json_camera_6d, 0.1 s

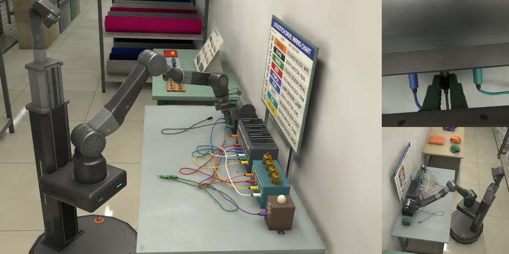R 187 -30 2086, 23 87 44, 8 44 -90, 11. Base. Camera 921, 5 -90 -43
{"arm": {"position": [0.187, -0.030, 2.086], "rotation": [0.971, -0.238, -0.034, 0.076, 0.438, -0.896], "gripper": 0.011}, "base": [0.000, 0.000, 0.000]}

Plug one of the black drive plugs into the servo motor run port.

{"arm": {"position": [0.197, -0.031, 2.087], "rotation": [0.968, -0.248, -0.039, 0.076, 0.440, -0.895], "gripper": 0.000}, "base": [0.000, 0.000, 0.000]}
